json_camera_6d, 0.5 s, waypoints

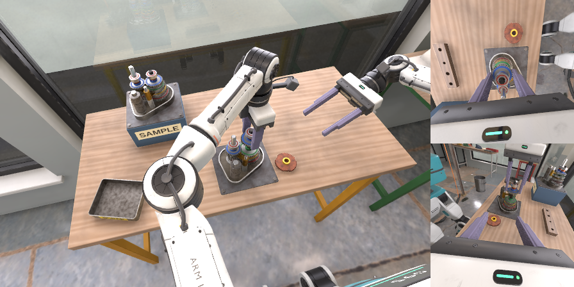R 316 -69 692, -80 58 18, -42 -75 52, 81. L 108 -19 676, 5 55 83, 31 78 -54, 56. Base. Camera 684, -5 -56 -83
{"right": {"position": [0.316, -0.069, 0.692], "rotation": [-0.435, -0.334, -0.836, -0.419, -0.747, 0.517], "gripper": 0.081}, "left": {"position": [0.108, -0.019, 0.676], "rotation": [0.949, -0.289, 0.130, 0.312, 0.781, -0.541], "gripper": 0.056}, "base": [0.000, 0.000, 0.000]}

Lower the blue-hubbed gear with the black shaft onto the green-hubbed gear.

{"right": {"position": [0.320, -0.070, 0.691], "rotation": [-0.436, -0.333, -0.836, -0.422, -0.745, 0.517], "gripper": 0.081}, "left": {"position": [0.109, -0.003, 0.698], "rotation": [0.952, -0.276, 0.130, 0.301, 0.783, -0.544], "gripper": 0.046}, "base": [0.000, 0.000, 0.000]}
